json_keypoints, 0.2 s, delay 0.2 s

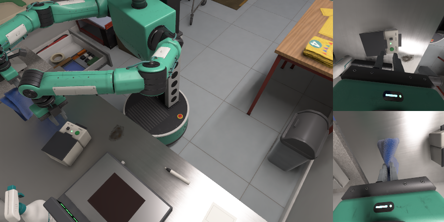R 723 -5 505, 0 -1 -100, -13 99 -1, 9. L 669 266 503, 1 -1 -100, -99 -12 -1, 26. Base. Camera 658 889 1229, -37 -42 -83, -75 67 -1
{"right": {"points": [722.5, -3.7, 624.9, 724.8, -18.8, 505.0, 721.0, 9.5, 504.7]}, "left": {"points": [668.2, 266.9, 622.8, 646.2, 263.4, 502.7, 692.3, 269.0, 503.0]}, "base": [0.0, 0.0, 0.000]}

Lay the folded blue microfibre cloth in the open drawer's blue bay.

{"right": {"points": [657.6, -72.7, 624.3, 658.9, -85.3, 504.4, 655.4, -60.9, 504.3]}, "left": {"points": [668.0, 265.1, 623.3, 646.0, 261.9, 503.1, 692.1, 267.5, 503.4]}}
